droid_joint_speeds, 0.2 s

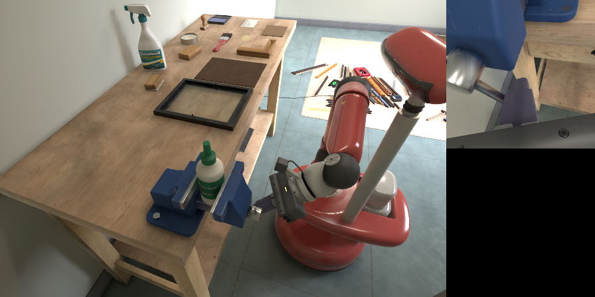R joints -66 7 21 87 -55 66 -104, 267 504 872, 74 34 -58, 41 -91 0, 0. Torso joints 178. Camera 190 828 1424, 29 -65 -71, -93 -36 -5

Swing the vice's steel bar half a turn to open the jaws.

[-0.19, 0.34, -0.03, -0.30, -0.15, 0.10, 0.11, 1.00, 0.000]
